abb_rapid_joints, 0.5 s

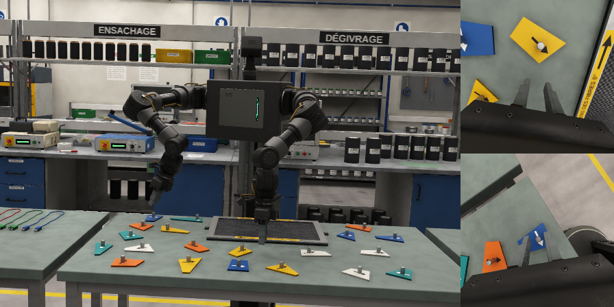R joints 88 15 -132 113 -75 -16 98, 402 -276 72, 1 -41 -91, -100 -4 0, 28. L joints 86 25 -126 71 -52 8 -120, 588 296 51, 0 0 -100, -98 -18 0, 28. Torso joints 890. Base. Camera 2170 873 581, -90 -41 -14, -42 91 4
T_ROB_R: MoveAbsJ [87.8,14.8,-132.1,112.9,-75.3,-15.5,97.6], vmax, fine, tool0;
T_ROB_R: g_MoveTo 27.9;
T_ROB_L: MoveAbsJ [85.8,24.8,-126.5,70.5,-52.4,8.2,-119.7], vmax, fine, tool0;
T_ROB_L: g_MoveTo 28.2;
Set_torso [890.3];
Set_base [0.0,0.0,0.0];

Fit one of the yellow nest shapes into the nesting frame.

T_ROB_L: MoveAbsJ [85.1,19.2,-125.5,66.3,-53.7,9.6,-117.8], vmax, fine, tool0;
